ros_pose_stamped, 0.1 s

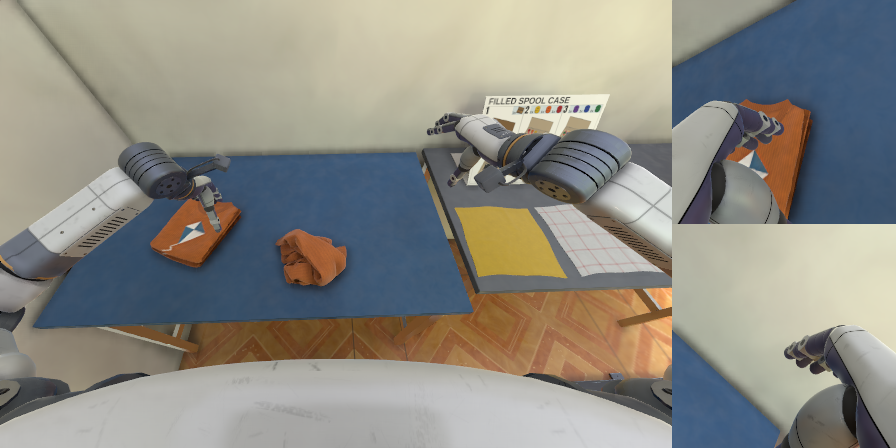R 527 -226 353, 47 17 -87, 81 30 50, 96, tips 15 -12 123, 21 106 124, 4 106 125, -13 107 122, -28 104 102. L 501 308 195, -13 -10 -99, -93 -34 15, 96, tips 15 12 123, 21 -106 124, 4 -106 125, -13 -107 122, -28 -104 102. Base. Head 0 54. Camera 123 0 671, 58 0 -81, 0 -100 0
right_pose: {position: {x: 0.5271, y: -0.2256, z: 0.3527}, orientation: {x: 0.551, y: 0.793, z: 0.212, w: 0.150}}
right_gripper: {position: 0.0960}
right_thumb: {thumb_x: 0.0150, thumb_y: -0.0121, thumb_z: 0.1231}
right_index: {index_x: 0.0211, index_y: 0.1057, index_z: 0.1242}
right_middle: {middle_x: 0.0040, middle_y: 0.1064, middle_z: 0.1253}
right_ring: {ring_x: -0.0125, ring_y: 0.1067, ring_z: 0.1216}
right_little: {little_x: -0.0281, little_y: 0.1044, little_z: 0.1022}
left_pose: {position: {x: 0.5006, y: 0.3077, z: 0.1950}, orientation: {x: 0.819, y: -0.569, z: -0.025, w: 0.076}}
left_gripper: {position: 0.0960}
left_thumb: {thumb_x: 0.0150, thumb_y: 0.0120, thumb_z: 0.1231}
left_index: {index_x: 0.0211, index_y: -0.1057, index_z: 0.1242}
left_middle: {middle_x: 0.0040, middle_y: -0.1062, middle_z: 0.1253}
left_ring: {ring_x: -0.0126, ring_y: -0.1069, ring_z: 0.1215}
left_little: {little_x: -0.0281, little_y: -0.1044, little_z: 0.1022}
base: {forward: 0.0000, left: 0.0000, turn_left: 0.000}
head: {pan: 0.001, tilt: 0.950}

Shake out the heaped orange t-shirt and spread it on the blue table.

right_pose: {position: {x: 0.5271, y: -0.2256, z: 0.3524}, orientation: {x: 0.551, y: 0.793, z: 0.212, w: 0.150}}
right_thumb: {thumb_x: 0.0149, thumb_y: -0.0120, thumb_z: 0.1231}
right_index: {index_x: 0.0211, index_y: 0.1056, index_z: 0.1243}
right_ring: {ring_x: -0.0126, ring_y: 0.1067, ring_z: 0.1216}
right_little: {little_x: -0.0281, little_y: 0.1043, little_z: 0.1022}
left_pose: {position: {x: 0.5030, y: 0.2752, z: 0.1779}, orientation: {x: 0.815, y: -0.576, z: -0.022, w: 0.058}}
base: {forward: 0.0000, left: -0.0002, turn_left: 0.000}
head: {pan: 0.003, tilt: 0.950}
